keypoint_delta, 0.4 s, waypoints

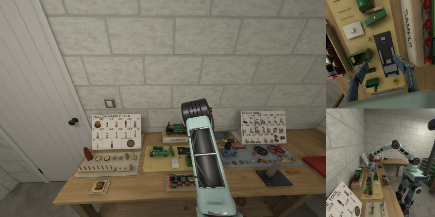R 217 661 611, 0 100 0, -3 0 100, 88. Base. Camera 759, 0 48 88, 100 0 0

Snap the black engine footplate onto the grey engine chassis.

R519541526503500503503499503 B500500500
